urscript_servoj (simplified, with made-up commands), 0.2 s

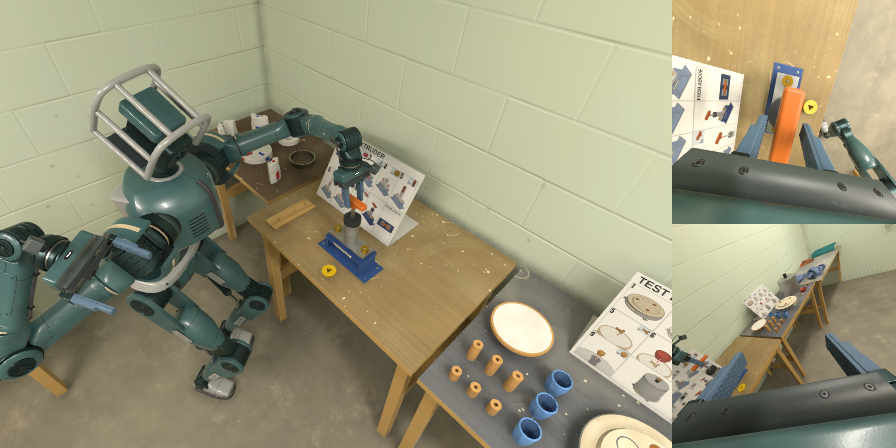R joints 121 126 -30 140 -58 87 37, 177 -377 451, 96 -2 -29, -8 -98 -20, 110. L joints 105 35 -85 81 -82 95 11, 543 163 269, 14 -11 -98, -61 -80 0, 46. Torso joints 328. Base. Camera 638 -721 1022, -12 71 -70, 98 19 2
right: servoj([2.1202, 2.2020, -0.5275, 2.4373, -1.0165, 1.5246, 0.6536])
right: rq_move(0)
left: servoj([1.8279, 0.6038, -1.4824, 1.4132, -1.4229, 1.6556, 0.1857])
left: rq_move(148)
set_torso([0.328])
set_base([0.000, 0.000, 0.0000])

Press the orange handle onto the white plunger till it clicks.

left: servoj([1.8379, 0.6022, -1.4778, 1.4109, -1.4167, 1.6670, 0.1875])
set_base([0.000, 0.000, -0.0002])
